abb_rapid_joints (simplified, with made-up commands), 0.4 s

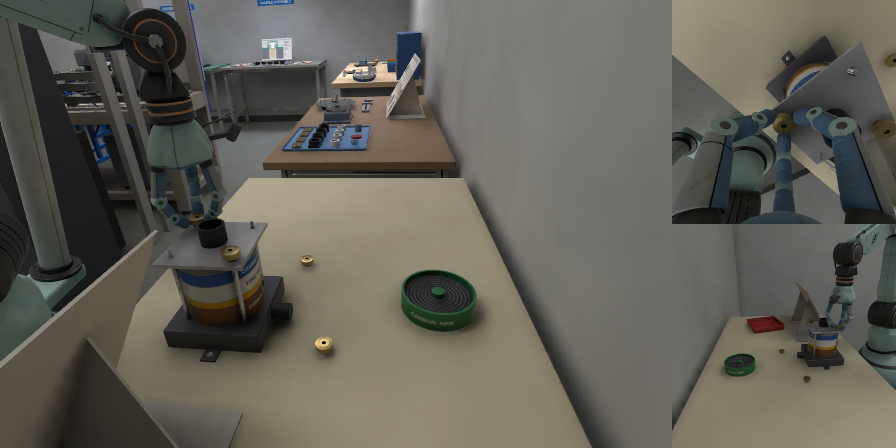R joints -24 -19 124 -5 64 102, 252 105 171, -1 0 -100, 24 -97 0, 25, tips 0 -20 147, 18 11 146, -18 10 147. Torso joints 168. Base. Camera 500 -430 431, -4 88 -47, 100 2 -5
MoveAbsJ [-24.0,-18.6,124.5,-4.9,64.5,101.6], v10, fine, tool0;
g_MoveTo 24.7;
Set_thumb [0.0,-20.0,146.8];
Set_index [17.8,10.6,146.4];
Set_middle [-17.6,10.3,146.9];
Set_torso [168.4];
Set_base [0.0,0.0,0.0];

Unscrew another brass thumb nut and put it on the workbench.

MoveAbsJ [-24.0,-18.5,124.7,-5.1,64.2,84.3], v10, fine, tool0;
g_MoveTo 5.2;
Set_thumb [0.0,-5.7,140.2];
Set_index [0.7,1.0,137.5];
Set_middle [0.8,-0.3,137.2];
Set_base [-0.1,-0.2,0.0];
